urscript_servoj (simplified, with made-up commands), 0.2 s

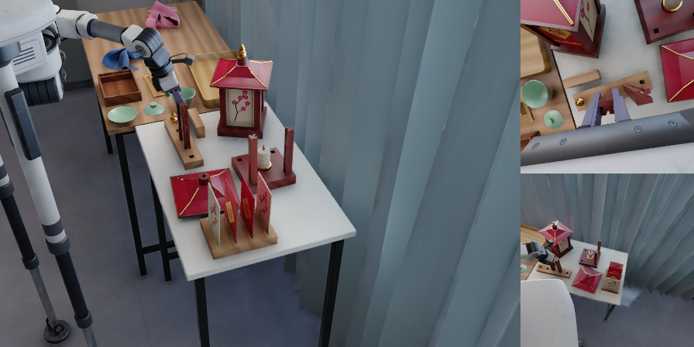R joints -63 90 86 139 103 79 -49, 621 -75 159, 31 -16 -94, -48 -88 0, 19. Torso joints 630. Camera -260 -1274 1090, 55 54 -63, 71 -71 1
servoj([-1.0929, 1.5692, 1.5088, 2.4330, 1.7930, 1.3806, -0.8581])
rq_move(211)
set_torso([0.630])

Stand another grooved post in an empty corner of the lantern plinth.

servoj([-1.0927, 1.5714, 1.5040, 2.4325, 1.7882, 1.3822, -0.8575])
rq_move(255)
